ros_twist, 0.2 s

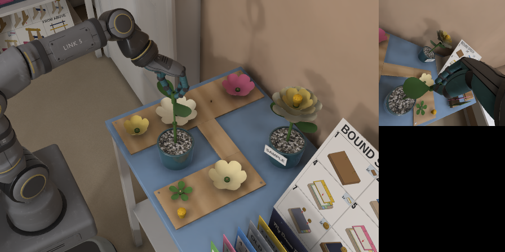R 448 -22 1043, 1 -6 -100, 77 -64 5, 3, tips 13 31 103, 17 45 104, 3 48 105. Camera 97 -735 1859, 31 56 -77, 87 -49 -1

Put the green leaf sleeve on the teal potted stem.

twist: {linear: {x: 0.003, y: 0.008, z: -0.026}, angular: {x: 0.00, y: 0.00, z: 0.07}}
gripper: {position: 0.000}
thumb: {thumb_x: 0.000, thumb_y: 0.000, thumb_z: 0.000}
index: {index_x: 0.000, index_y: 0.000, index_z: 0.000}
middle: {middle_x: 0.000, middle_y: 0.000, middle_z: 0.000}
